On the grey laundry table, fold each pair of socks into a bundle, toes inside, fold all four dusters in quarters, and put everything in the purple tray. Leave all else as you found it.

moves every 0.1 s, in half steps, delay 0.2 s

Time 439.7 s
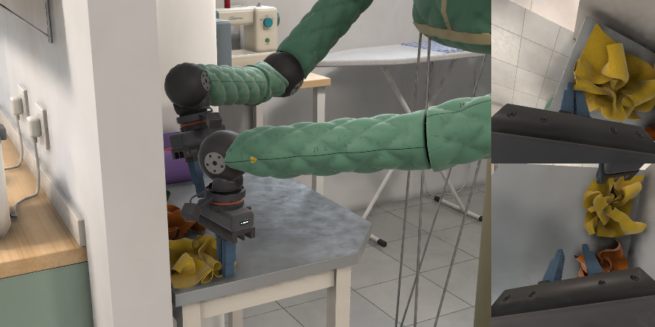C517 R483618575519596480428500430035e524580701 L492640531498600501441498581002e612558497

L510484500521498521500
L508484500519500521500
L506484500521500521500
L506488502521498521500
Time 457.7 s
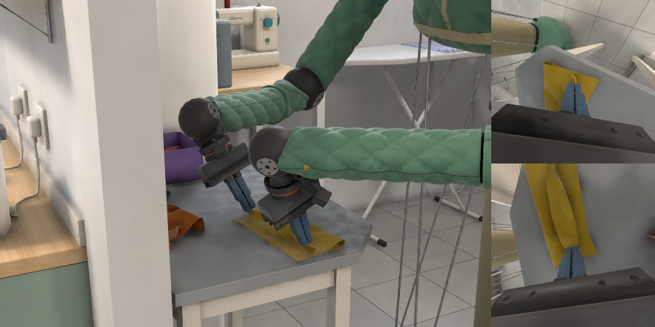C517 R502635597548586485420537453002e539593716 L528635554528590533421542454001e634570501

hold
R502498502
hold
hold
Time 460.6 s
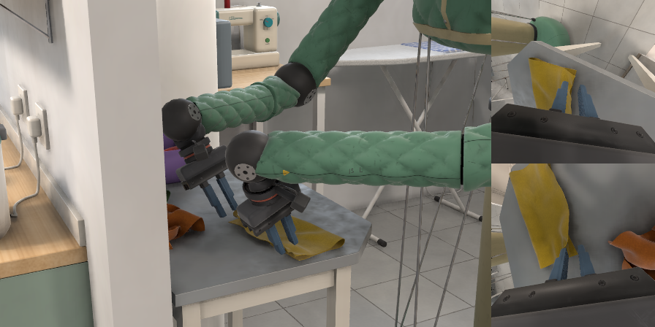C517 R491634591544588483418532453020e533588709 L519635549529590532421542455023e627571503

R493446524491514516504 L492452502492522512500
R493452528491514516500 L492452502492522512500
R493462530494514514500 L494456504492522512503
R495474536498518510500 L496462510494526510500
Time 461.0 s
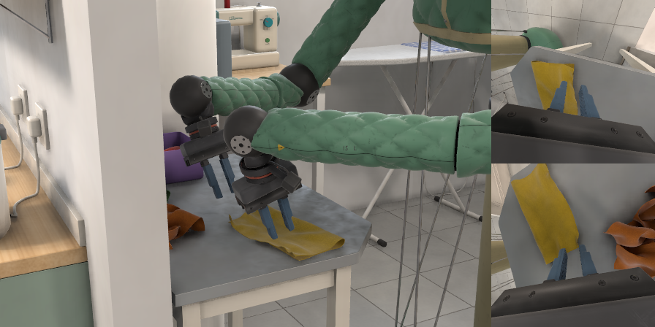C517 R490624595532591474410520460024e536590717 L517626548525594523411532467024e625567501

R500486544502520506500 L496468512496528508500
R508490554502522504500 L495472518498528506500
R516490569504524506503 L495470522498530506500
R523492577504522506500 L495472526498530508500
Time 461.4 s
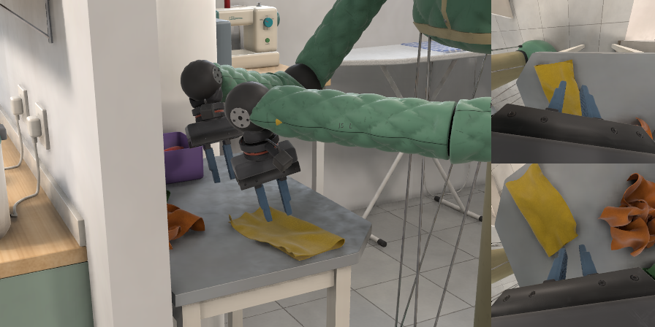C517 R489620603521593469405513473024e539592727 L516619550522596514404524484027e622564498

R529492585504522504500 L495474528498530508504
R533494591504522504500 L495474530498530506500e470492501
R535494595504522504500 L493474532496528506505e466490503
R537494595502522504500e555506578 L493476532498528508500
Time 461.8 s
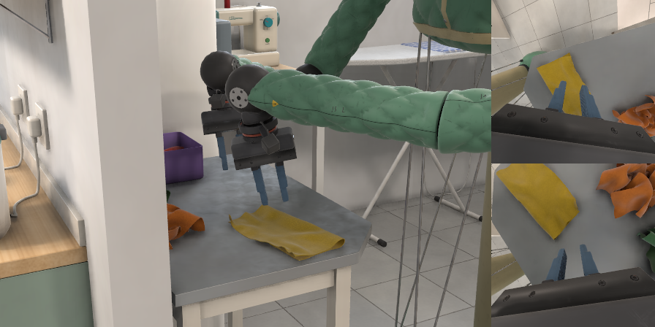C517 R494618620512594469401509490027e547595743 L514614555520598508402519505027e619562498

R537494595502524504500 L493480534498530508500
R539496591504524504500 L493480532498530506500
R537496585504522504503 L493482530498530506500
R531496577504522504500 L495482526498530508500
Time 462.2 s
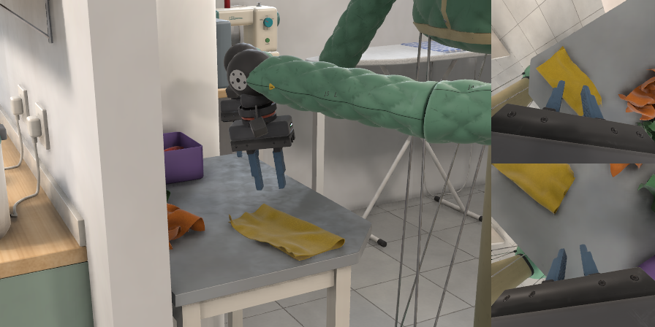C517 R502617640503595469400506508027e559596761 L512610562515599502405514526032e614560498

R528496567504522504500 L497486524498528508504
R522496555504522504500 L497488518498528506500
R519498543504522504500 L496490514498528506500
R511498522 L498492508498516504500
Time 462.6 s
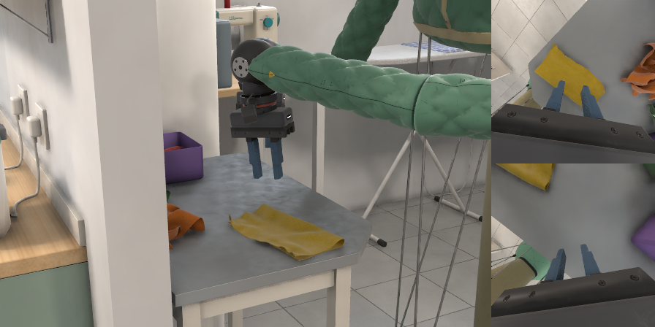C517 R508617656495596472403502524030e570594777 L511607567510599498412510546033e611559498

R506498508502504502500 L502496504498506502500
L502498500
hold
hold
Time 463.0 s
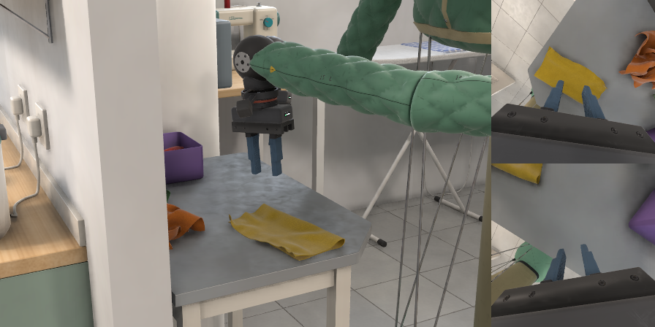C517 R510617660491596474405500532030e575594781 L511606569507600495417509555036e609558498

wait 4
L502498500
hold
hold
hold
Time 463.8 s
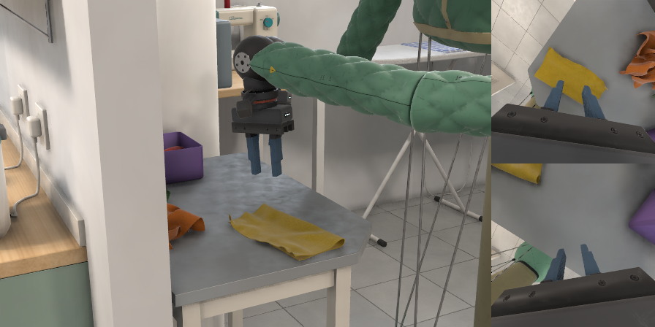C517 R510617660491596474405500532030e575594781 L511606568507600495417509555036e609558498

L499504516502506502500
L495514532502510502500
L490522544500512500500
L488524550500512500497
L488526556502514502500
